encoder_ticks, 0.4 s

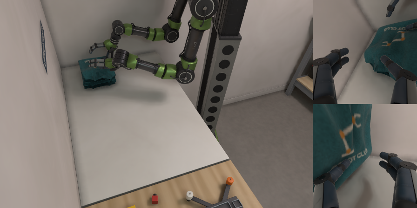R joints -14 10 99 1 -87 -3, 659 -69 919, 84 26 -49, 46 14 87, 69, tips 0 -44 146, 12 43 147, -12 42 147. L joints 0 0 110 38 -83 14, 619 108 962, 88 -31 -35, -47 -59 -66, 75, tips 0 47 146, 12 -46 147, -12 -45 146. Torso joints 639. Base. Camera 305 1298 1791, -3 -72 -69, -100 1 2
1890,2157,3170,2061,1055,2013,69,0,-44,146,12,43,147,-12,42,147,2044,2052,3295,2482,1101,2203,75,0,47,146,12,-46,147,-12,-45,146,639,0,0,2048

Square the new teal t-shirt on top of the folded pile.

1891,2155,3164,2061,1063,2012,81,0,-55,145,12,42,147,-12,42,147,2019,2143,3207,2461,1060,2155,76,0,47,146,12,-46,147,-12,-46,146,639,0,0,2048
